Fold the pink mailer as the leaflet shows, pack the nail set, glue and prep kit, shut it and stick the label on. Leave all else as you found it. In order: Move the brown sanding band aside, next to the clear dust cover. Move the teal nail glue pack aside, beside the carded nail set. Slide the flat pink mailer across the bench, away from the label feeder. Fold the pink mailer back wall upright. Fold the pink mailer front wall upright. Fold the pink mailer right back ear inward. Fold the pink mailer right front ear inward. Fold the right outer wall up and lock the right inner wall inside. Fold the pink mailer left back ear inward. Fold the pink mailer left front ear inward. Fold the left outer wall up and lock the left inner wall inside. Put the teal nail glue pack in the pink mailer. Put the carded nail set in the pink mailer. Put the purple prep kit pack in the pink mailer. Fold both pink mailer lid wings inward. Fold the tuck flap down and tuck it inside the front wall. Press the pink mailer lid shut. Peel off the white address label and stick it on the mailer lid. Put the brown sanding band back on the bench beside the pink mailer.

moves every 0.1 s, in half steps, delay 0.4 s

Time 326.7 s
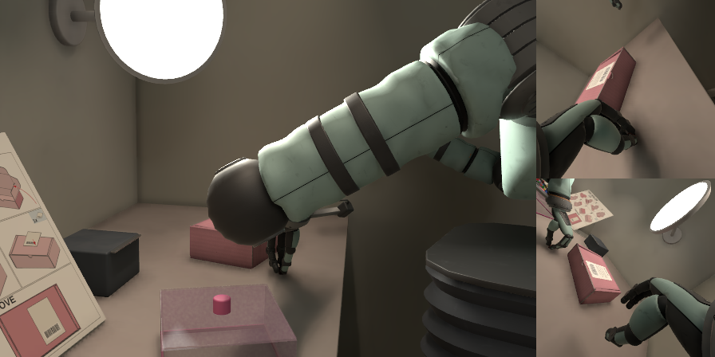C510 R536552553466594494408466483043t513512605i518567605m504568605e634543534 L507579481500600500542500409000t513466604i518452605m503456605e494529390

L517502551
L514504545t500492497i499505498
L509508527
L505512510t501492497i499506498m501503499
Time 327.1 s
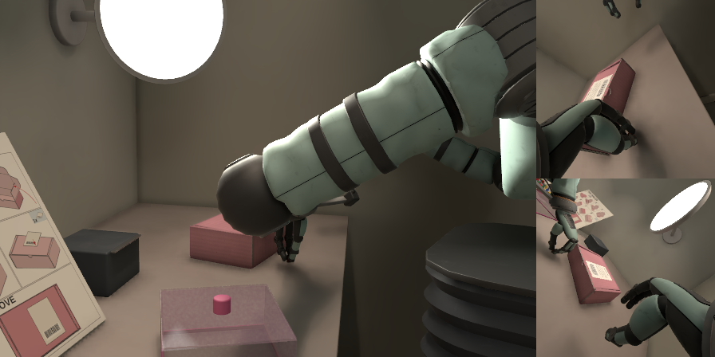C510 R536552553466594494408466483043t513512605i518567605m504568605e634543534 L512578492500600500542500409000t513466604i518453605m503456605e498530402

hold
L499500497
L499498497
hold
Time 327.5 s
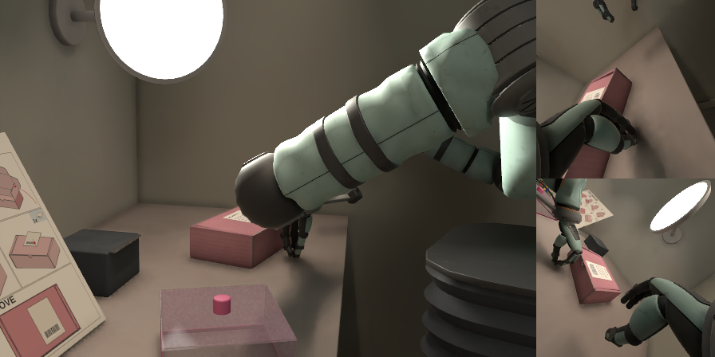C510 R536552553466594494408466483043t513512605i518567605m504568605e634543534 L514580501500600500542500409000t513465604i518452605m503456605e501531409

Lt500494498i500505498m500502499
Lt500498500i500502500m500501500
Lt500501500i500499500m500499500
Lt500501500i500498500m500498500
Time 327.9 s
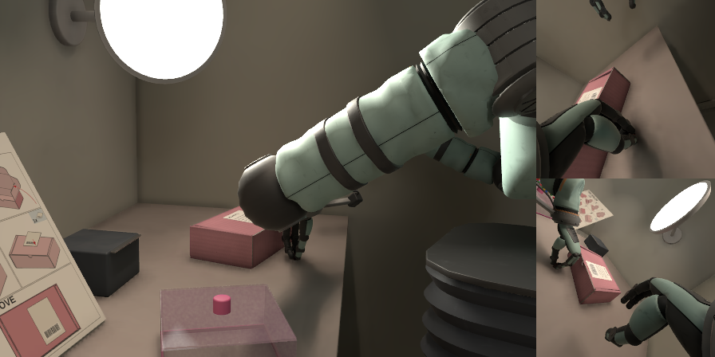C510 R536552553466594494408465483043t513512605i518567605m504568605e634543534 L514581501500600500542500409000t513465604i518452605m504457605e501531409

Lt500501500i500498500m500498500
Lt500502500i500497500m500497500
Lt500506500i499494500m500492500
Lt499508500i499493500m500489500
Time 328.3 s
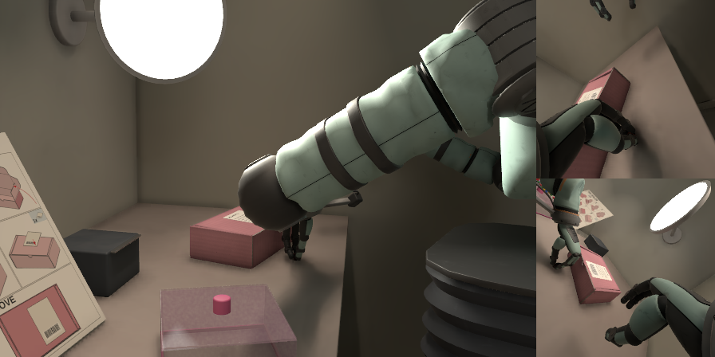C510 R536552553466594494408465483043t513512605i518567605m504568605e634543534 L514581501500600500542500409000t513467605i518452606m504456606e501531409

Li500496500m500493500
Li501500500
Li500502500
hold
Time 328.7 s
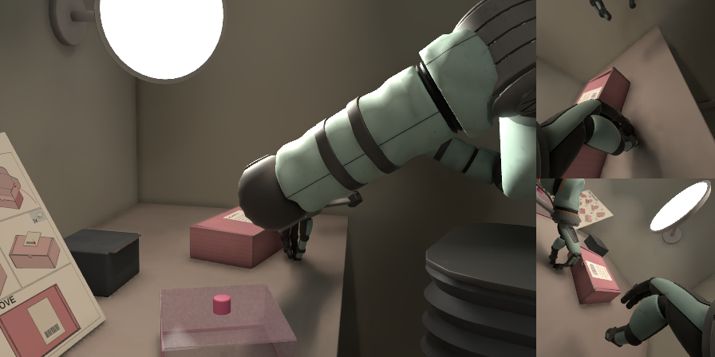C510 R536552553466594494408465483043t513512605i518567605m504568605e634543534 L514581501500600500542500409007t513469605i518448606m504452605e501532409

hold
hold
hold
hold
L501494498
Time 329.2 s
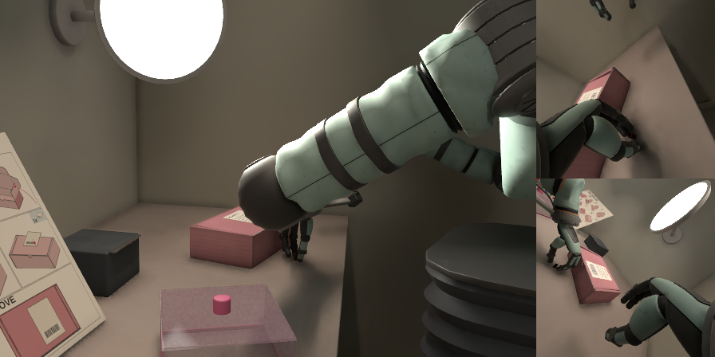C510 R536552553466594494408465483043t513512605i518567605m504568605e634543534 L514581501500600500542500409018t513476605i517446606m503445605e501532409

L502476494e489486502
L505458489t500503500i500498500m500498500
L512448477503496502500t500508500i500492500m500492500
L519446462505490503500t500513500i500487500m500488500
L526444448508488505500m500490500
L533444438510486506500
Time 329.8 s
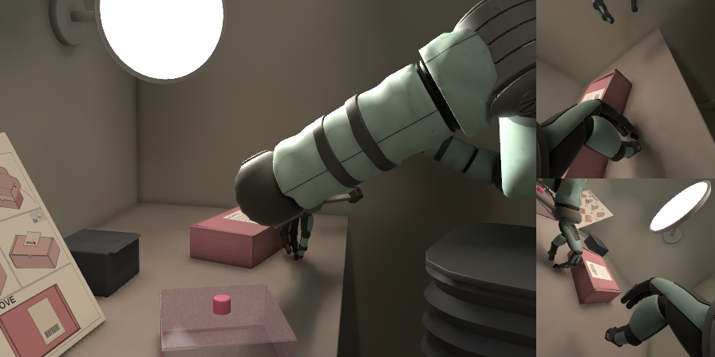C510 R536552553466594493408466483043t513512605i518567605m504568605e634543534 L515576500500600500542500409019t513476605i517445606m503445605e499529408

L533444433510486506500
L534442432510486506500
L536444433508486505500e503512481
L533448438508486505500e508512488
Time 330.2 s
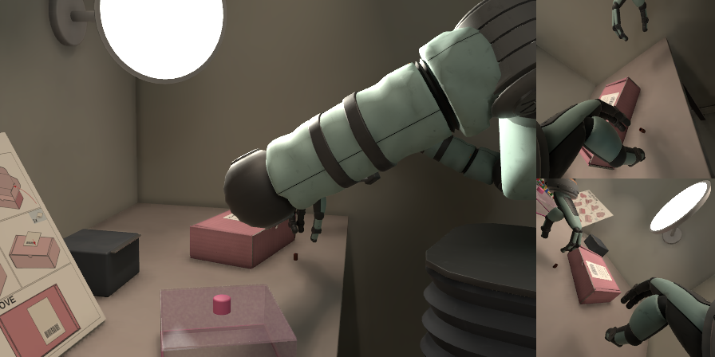C510 R536552553466594493408465483043t513512605i518567605m504568605e634543534 L520565490496600506550508414042t512488605i517433606m503433605e497530402

L520466461505490503500e508510495
hold
hold
hold
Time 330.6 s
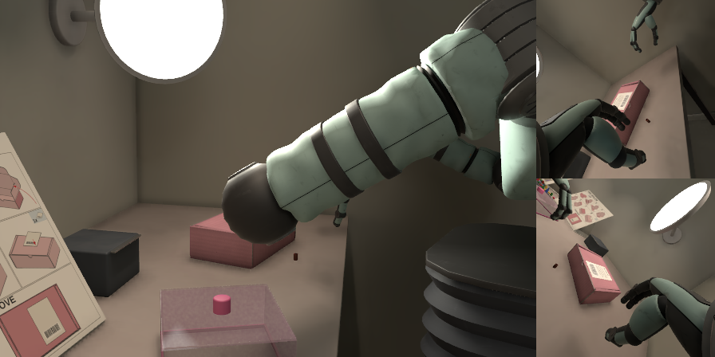C510 R536552553466594493408465483043t513512605i518567605m504568605e634543534 L527553476490599514558517421044t512489605i517432606m503433605e498533397

hold
hold
hold
hold
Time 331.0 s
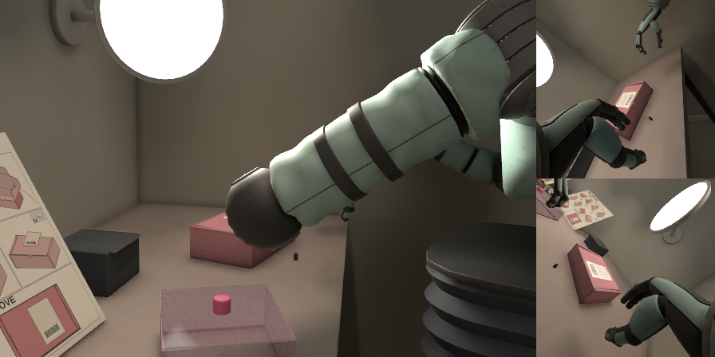C510 R536552553466594493408465483043t513512605i518567605m504568605e634543534 L528551475490599514560517422044t512489605i517432606m503433605e498534397

hold
hold
hold
hold
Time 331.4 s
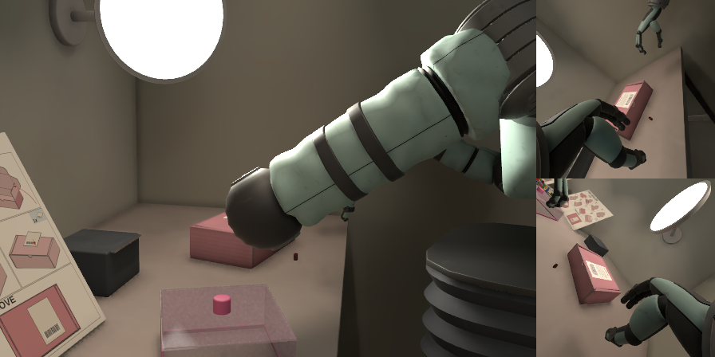C510 R536552553466594494408465483043t513512605i518567605m504568605e634543534 L528551475490599514560517422044t512489605i517432606m503433605e498534397

hold
hold
hold
hold
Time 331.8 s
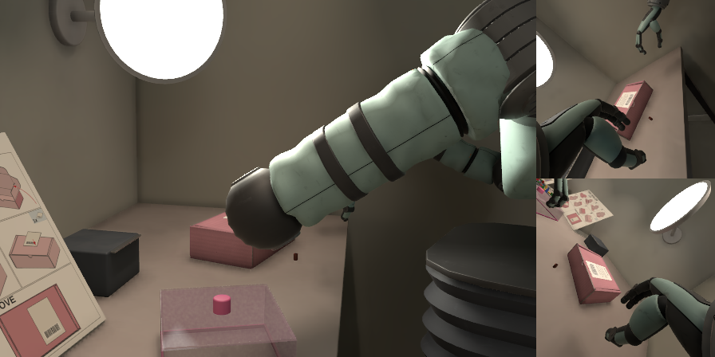C510 R536552553466594494408465483043t513512605i518567605m504568605e634543534 L528551475490599514560517422044t512489605i517432606m503433605e498534397

done
